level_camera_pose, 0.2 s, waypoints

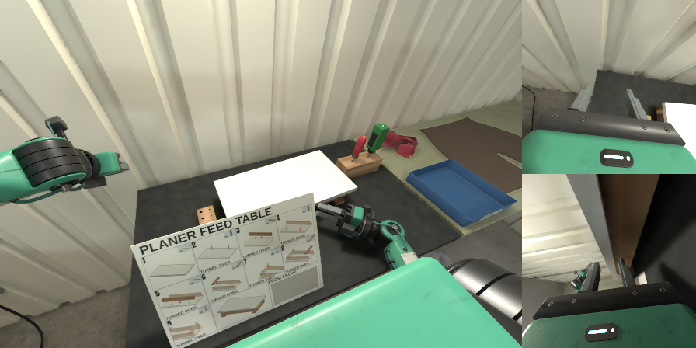R 200 574 405, -90 1 44, 1 100 0, 34. L -403 378 399, -24 70 67, 94 1 34, 60. Base. Head -20 45. Camera 660, 0 70 71, 100 0 0
R550643351410501544501600500034 L399595350476570567594501534060 B500500500 E500500

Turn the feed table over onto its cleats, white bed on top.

R554640350410500543500600500034 L399595350475570567594501534060
